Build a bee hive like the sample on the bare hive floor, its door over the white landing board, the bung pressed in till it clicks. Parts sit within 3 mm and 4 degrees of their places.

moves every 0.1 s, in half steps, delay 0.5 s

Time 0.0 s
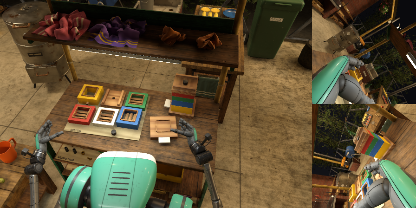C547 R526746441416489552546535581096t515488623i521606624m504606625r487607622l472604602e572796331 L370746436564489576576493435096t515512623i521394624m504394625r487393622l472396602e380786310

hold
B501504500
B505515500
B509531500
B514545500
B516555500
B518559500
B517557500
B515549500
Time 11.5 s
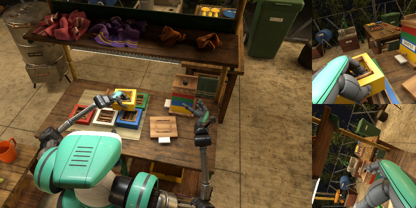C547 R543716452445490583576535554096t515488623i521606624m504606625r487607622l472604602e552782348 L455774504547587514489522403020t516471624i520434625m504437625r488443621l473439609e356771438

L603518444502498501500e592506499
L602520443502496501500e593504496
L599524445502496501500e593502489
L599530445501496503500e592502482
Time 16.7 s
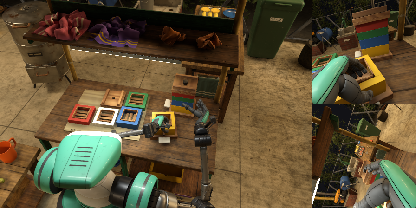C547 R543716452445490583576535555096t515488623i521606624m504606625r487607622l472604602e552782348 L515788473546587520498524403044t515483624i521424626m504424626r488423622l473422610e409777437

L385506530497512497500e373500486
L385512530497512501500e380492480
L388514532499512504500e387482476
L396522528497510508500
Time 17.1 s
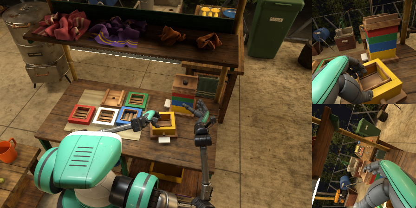C547 R543716452445490583576535555096t515488623i521606624m504606625r487607622l472604602e552782348 L500782477552584516494523403044t515483624i521424626m504424626r488423622l473422610e393779441

L410526525498508510500
L438526518499506508500
L467524509
L488516504499502502500
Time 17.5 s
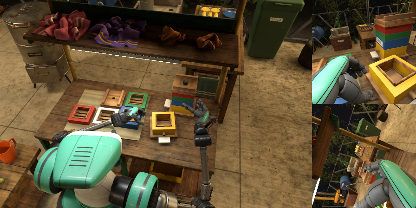C547 R543716452445490583576535555096t515488623i521606624m504606625r487607622l472604602e552782348 L477783483555583510486521403044t515483624i521424626m504424626r488423622l473422610e367779438

hold
hold
hold
hold
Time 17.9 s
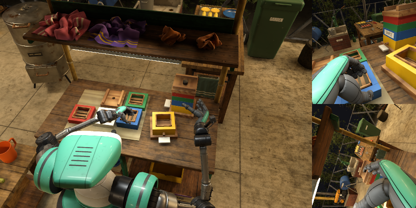C547 R542716452445490583576535555096t515488623i521606624m504606625r487607622l472604602e552782348 L458789488551586506479519404044t515483624i521424626m504424626r488423622l473422610e350776433

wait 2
L503500499
hold
L500500500
hold
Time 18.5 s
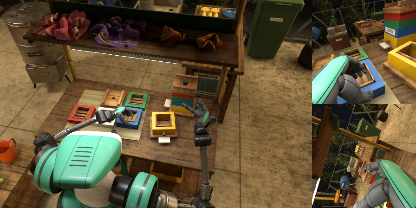C547 R543716452445490583576535555096t515488623i521606624m504606625r487607622l472604602e552782348 L457791489550586506478519404044t515483624i521424626m504424626r488423622l473422610e349776432

hold
L500508500
L500520500
L500536500501500503500
L498546499
L498542499
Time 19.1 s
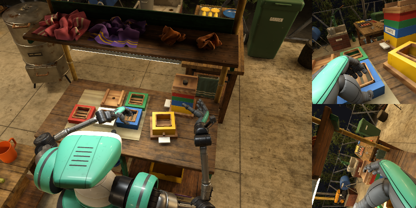C547 R543716452445490583576535555096t515488623i521606624m504606625r487607622l472604602e552782348 L457791489550586506478519404044t515483624i521424626m504424626r488423622l473422610e349776432

L500530500
L500516500
L500506500
hold
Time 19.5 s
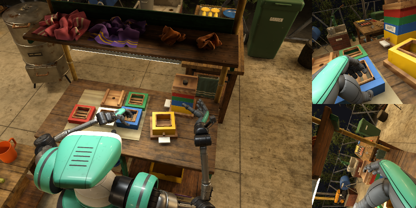C547 R543716452445490583576535555096t515488623i521606624m504606625r487607622l472604602e552782348 L457796489549587506478519404044t515483624i521424626m504424626r488423622l473422610e349777431

Lt500497500i500504500m500503500r500503500l500501500
Lt500494500i500506500m500506500r500505500l500503500
Li500506500r500505500
Lt500495500i500506500m500506500r500505500l500503500
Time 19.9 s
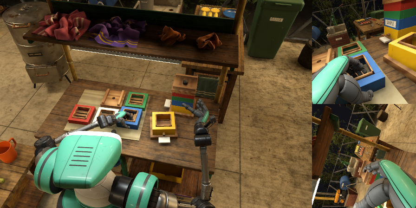C547 R543716452445490583576535555096t515488623i521606624m504606625r487607622l472604602e552782348 L457801489549587506478519404044t515483624i521424626m504424626r488423622l473422610e349779430

Lt500496500i500506500m500506500r500505500l500503500
Lt500496500i500506500m500506500r500505500l500504500
Lt500496500i500507500m500506500r500505500
Lt500496500i500501500m500506500r500505500l499504500
Lt500501500i500500499m500506500r500505500l499504500
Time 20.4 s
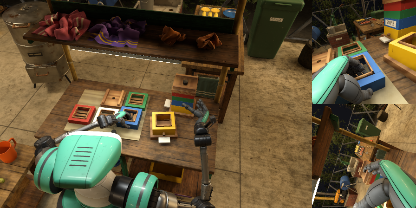C547 R543716452445490583576535555096t515488623i521606624m504606625r487607622l472604602e552782348 L457801489549587506478519404034t515478624i521429626m504429626r488427622l473424610e349779430

Lt500498499i500505498m500501499r500506500l500506500
Lt501487497i500511498m501502498r500507500l500509500
Lt502475493i499515496m501505497l500509500
L500498500t503469489i499518494m501507497l499505500
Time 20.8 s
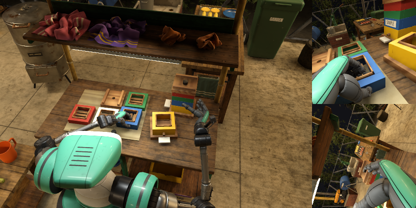C547 R543716452445490583576535555096t515488623i521606624m504606625r487607622l472604602e552782348 L457801489549587506478519404023t515474625i521435626m504437626r488435622l473429610e349779430

L500488500m500508497
L500474500t503470489i499520493m500509497r500501500e497486508
L500454500t502471489
L500440500m501509496r500504498
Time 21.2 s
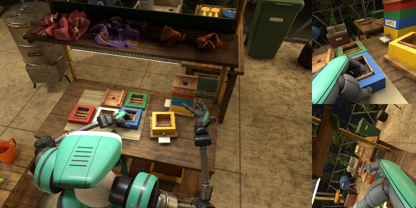C547 R543716452445490583576535555096t515488623i521606624m504606625r487607622l472604602e552782348 L457801489549587506478519404022t515474624i521436626m504439625r488441622l473435610e349779430

L501442498
L501458498
L500478500
hold
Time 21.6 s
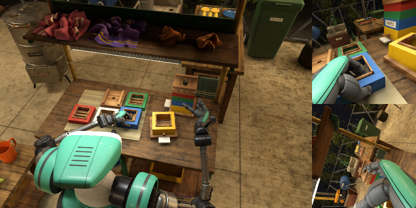C547 R543716452445490583576535555096t515488623i521606624m504606625r487607622l472604602e552782348 L457799489549587506478519404019t516472624i520436626m504439626r488444622l473440610e349778431

hold
L498490499503504499500t500472489i501522492r501502500
L500482500503510499500
L502470501502518501500
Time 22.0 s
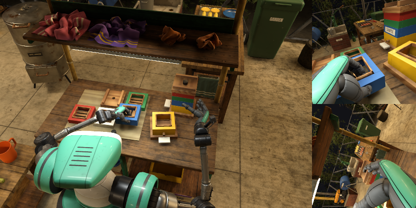C547 R543716452445490583576535555096t515488623i521606624m504606625r487607622l472604602e552782348 L457790489549587506478519404019t516472624i519435626m504439626r487445621l472440610e350775433

L508460501502526501500
L515450499503534499500t500472490i498520493r500504498l500501500
L522448497503538499500
L529448496503540499500
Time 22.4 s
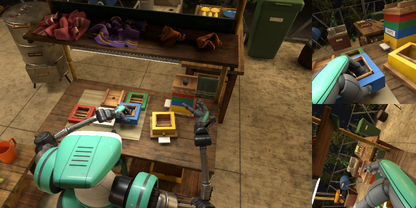C547 R543716452445490583576535555096t515488623i521606624m504606625r487607622l472604602e552782348 L457788489549587505477519404019t516472624i520435626m504439626r487445621l472440610e349774433

L536452496503540499500
L540456495503540497500
L544462497503538497500e545484527
L546466496503538497500
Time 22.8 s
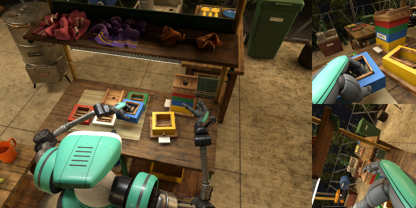C547 R543716452445490583576535555096t515488623i521606624m504606625r487607622l472604602e552782348 L459782489549587498461519410019t516472624i522436626m504440626r488445622l473440610e350771435

L549472494503538499500
L552476491503540499500
L554480492503540497500
L554484492503538497500
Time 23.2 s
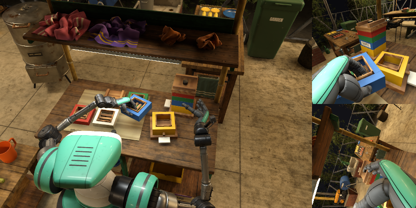C547 R543716452445490583576535554096t515488623i521606624m504606625r487607622l472604602e552782348 L466772487547587483435520426019t516472624i521436626m504440626r487445621l473441610e359767442

L556490493503538497500
L556498493503538497500
L557506491503538497500t499472490i499521493r500502499l501500500
L552514491503538497500
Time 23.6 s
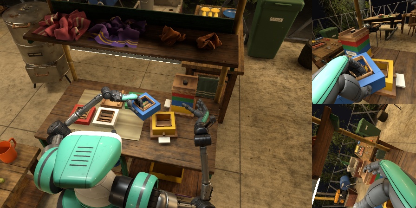C547 R543716452445490583576535554096t515488623i521606624m504606625r487607622l472604602e552782348 L475767486541587473420521444019t516472624i521436626m504440626r487445621l473441610e369765446

L548524492503538497500
L536534496503536497500
L524536498503530497500
L513530500503522497500
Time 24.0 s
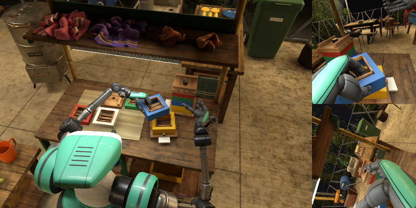C547 R543716452445490583576535554096t515488623i521606624m504606625r487607622l472604602e552782348 L486766484533587463408522468019t516472624i521436626m504440626r487445621l473441610e385762448

L504520499503514499500
Lt499472490l499500500
L498502499501502498500
hold
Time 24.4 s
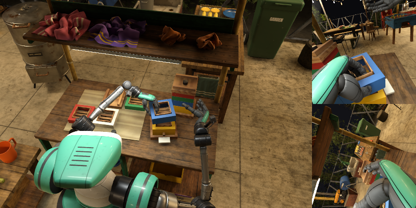C547 R543716452445490583576535554096t515488623i521606624m504606625r487607622l472604602e552782348 L495770482523587456403523494019t515472624i521436626m504440626r487445621l474440610e403756447

hold
L500496500500500500500
hold
hold
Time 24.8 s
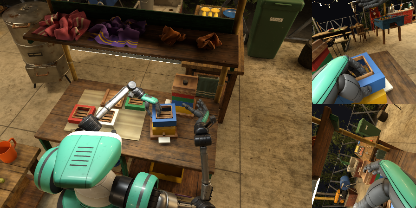C547 R543716452445490583576535555096t515488623i521606624m504606625r487607622l472604602e552782348 L497775482518587454403523506019t515472624i521436626m504440626r487445621l474440610e412752445

hold
L500504500499498502500
L499510502501498504500
L499516502500496506500
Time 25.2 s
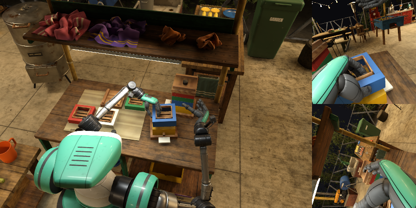C547 R543716452445490583576535555096t515488623i521606624m504606625r487607622l472604602e552782348 L497775482518587454403524506019t515472624i521436626m504440626r487445621l473440610e412752445

L497518501500496506500
L497520501
L500518500
L501514498
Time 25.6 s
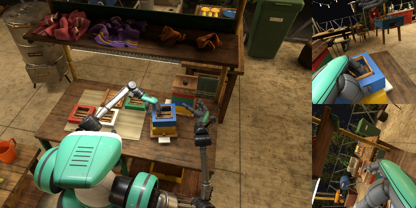C547 R543716452445490583576535555096t515488623i521606624m504606625r487607622l472604602e552782348 L497776482518587454403523506019t515472624i521436626m504440626r487445621l473440610e412752445

L500510500l498501500
L498504499
hold
hold
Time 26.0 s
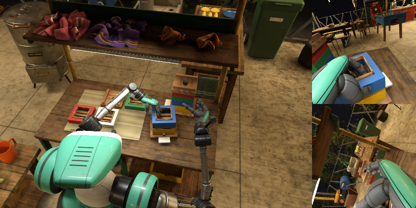C547 R543716452445490583576535555096t515488623i521606624m504606625r487607622l472604602e552782348 L496780482515588454402519503019t515472624i521436626m504440626r487445621l473440610e412753445

hold
L500504500500500500500t499486496i500511497m500504498r500501500l499500500
Lt499500500i500501500m500501500r500501500l499500500
Lt500501500i500499500m500499500r500499500l500499500
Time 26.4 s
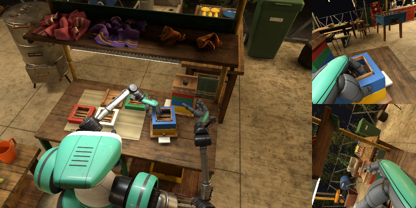C547 R543716452445490583576535555096t515488623i521606624m504606625r487607622l472604602e552782348 L496782482515588454402519504019t515472624i520436626m504440626r487445621l473440610e412754445

Lt500501500i500499500m500498500r500498500l500498500
Lt500501500i500498500m500497500r500497500l500497500
Lt500502500i500498500m500497500r500497500l499497500
Lt500507500i500492499m500491500r500489500l499492500
Lt500510500i500489499m500487500r500483500l499484499
Lt500506500i500492499m500490499l499484499
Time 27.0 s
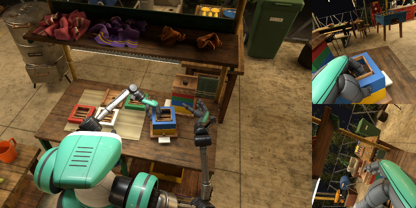C547 R543716452445490583576535555096t515488623i521606624m504606625r487607622l472604602e552782348 L496782482515588455402519504023t515475624i521434627m504438626r487444622l474439610e412754445

L500498500i500497499r500491500
Ll500498500
Ll500501500
hold
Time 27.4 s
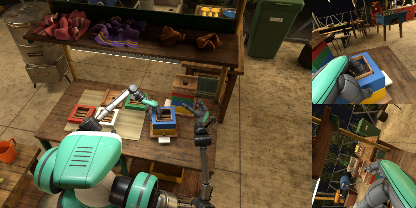C547 R543716452445490583576535555096t515488623i521606624m504606625r487607622l472604602e552782348 L496782482515588455402519504038t515481625i521426626m504429626r487432622l473429610e412755445

Lt500499500
Lr501500500
hold
hold
L500486500
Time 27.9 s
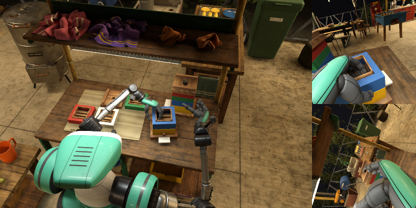C547 R543716452445490583576535555096t515488623i521606624m504606625r487607622l472604602e552782348 L496782482515588455402519504044t515482624i521423625m504424625r488423622l473421609e412754445

L497472501
L495456509
L486452520500498500500
L477462534496486501500
L468484546494472500500
L464502553492464499500e436526517
L462506552492462499500
L463508550492460499500
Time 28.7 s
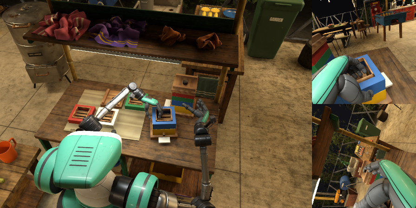C547 R543716452445490583576535555096t515488623i521606624m504606625r487607622l472604602e552782348 L496778483515588455402519504044t515482624i521423625m504424625r488423622l473421609e413752445

L464510551494460500500
L464512551496460499500
L465514549496460499500
L463516548496460499500
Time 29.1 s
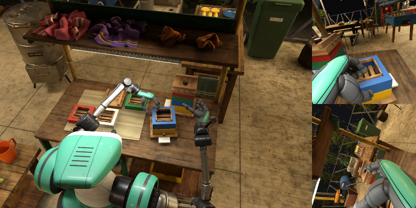C547 R543716452445490583576535555096t515488623i521606624m504606625r487607622l472604602e552782348 L490773493524586455403519484044t515482624i521423625m504424625r488423622l473421609e403752448

L464518546498460499500
L466520545500460500500
L469522544500462500500
L469524544499460502500
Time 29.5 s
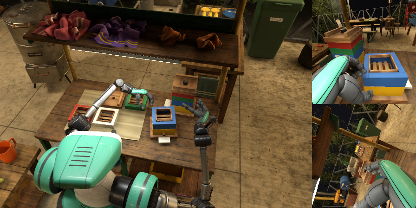C547 R543716452445490583576535555096t515488623i521606624m504606625r487607622l472604602e552782348 L484775503537584460412519457044t515482624i521423625m504424625r488423622l473421609e392758449

L469526544501460503500
L470530540502460505500
L474532537502462505500
L477536534502460505500
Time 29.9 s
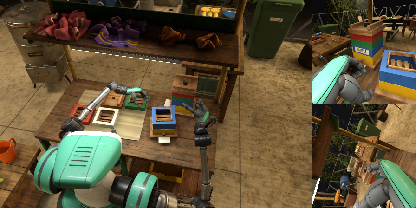C547 R543716452445490583576535555096t515488623i521606624m504606625r487607622l472604602e552782348 L478778512546583470425519437044t515482624i521423625m504424625r488423622l473421609e384762448

L478540530502460505500
L484542522502464505500
L488540515502468505500e492506497
L495532507501476504500
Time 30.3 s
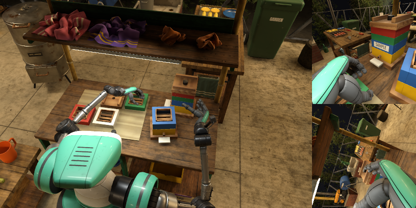C547 R543716452445490583576535555096t515488623i521606624m504606625r487607622l472604602e552782348 L471785522552584486448519417044t515482624i521423625m504424625r488423622l473421609e376765447

L497520503501484503500
hold
hold
hold
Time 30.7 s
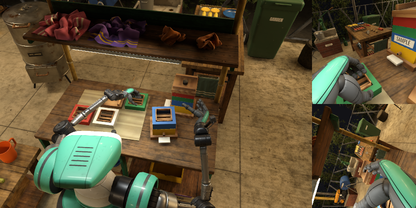C547 R543716452445490583576535555096t515488623i521606624m504606625r487607622l472604602e552782348 L468792528551586500468519407044t515482624i521423625m504424625r488423622l473421609e374766446

L501508498
L501518496
L502532494497498501500
L501538496
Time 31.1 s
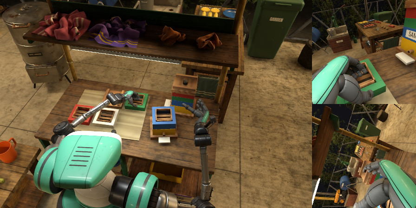C547 R543716452445490583576535555096t515488623i521606624m504606625r487607622l472604602e552782348 L467796529549587507479520404044t515482624i521423625m504424625r488423622l473421609e374767446

L501536496
L499526497
L501512498
hold
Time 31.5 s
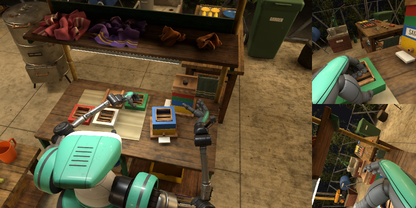C547 R543716452445490583576535555096t515488623i521606624m504606625r487607622l472604602e552782348 L467799529549587507479519404044t515482624i521423625m504424625r488423622l473421609e374769445

hold
Lt500497500i500502500m500503500r500503500l500503500
Lt500495500i500504500m500505500r500505500l500505500
Lt500495500i500504500m500505500l500505500
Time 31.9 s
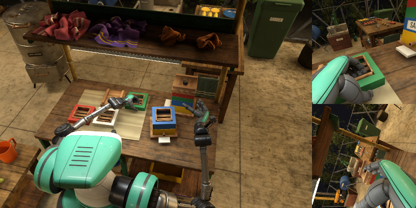C547 R543716452445490583576535555096t515488623i521606624m504606625r487607622l472604602e552782348 L467805528549587506480519404044t515482624i521423625m504424625r488423622l473421609e374771444

Lt500495500i500504500m500505500r499505500l500505500
Lt500496500i500504500m500505500r499505500l500505500
Lt500496500i500504500m500505500r500505500l500505500
Lt500496500i500504500m500505500r500506500l500505500
Lt499500500i500504500m500505500r500506500l500505500
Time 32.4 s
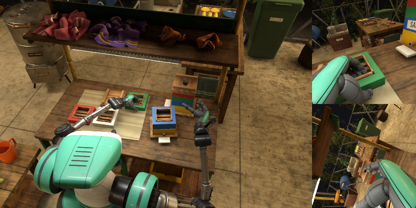C547 R543716452445490583576535555096t515488623i521606624m504606625r487607622l472604602e552782348 L467805528549587507480519404037t515479625i521426625m504428625r488426622l473425609e375771444

Li500504500m500505500r500506500l500504500
Li500504500m500505500r500506499l500505500
Li500504500m500505500r500507499l499504500
Li500504500m500500499l499504500
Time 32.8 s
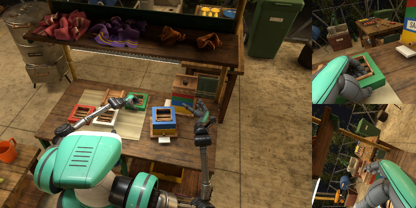C547 R543716452445490583576535555096t515488623i521606624m504606625r487607622l472604602e552782348 L467805528549587507480519404027t515475625i521431625m504434625r488429622l473431609e375771444

Lt500498499i500505500m500499499r500505500l500505500
Lt501490498i500502499m500503499r500507500
Lt502479495i500507498m501506499l500502500
Lt502469490i500511495m501508497l499500500
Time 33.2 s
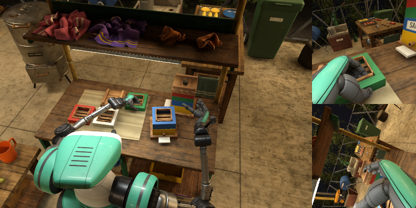C547 R543716452445490583576535555096t515488623i521606624m504606625r487607622l472604602e552782348 L467805528549587507480519404024t515477625i521436625m504439626r488434622l473437609e375771444

L499502502t502469490i500514495m501508497r500504500l499500500
L499492502i499516494m500510496r500502500l499502500
L499478502i499517494
L500454500t500479494i499513496m500509496
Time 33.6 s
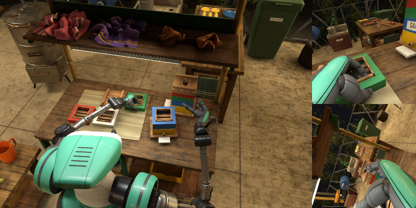C547 R543716451445490583576535555096t515488623i521606624m504606625r487607622l472604602e552782348 L467805528549587507479519404022t515476625i521438625m504441625r488441622l473442609e375771444

L500438500l500502500
L500442500t500476492i500515495
L500460500t501473491i500517494m501510495
L500478500t501472490m501511495l501500500
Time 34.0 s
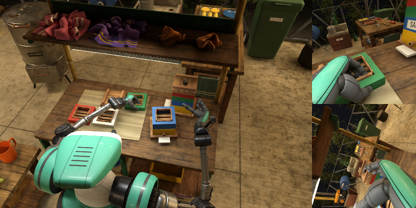C547 R543716452445490583576535555096t515488623i521606624m504606625r487607622l472604602e552782348 L467804528549587506480518404020t516473624i521437625m504440626r488445622l473442609e375771444

hold
Lt500472490l500501499
hold
hold
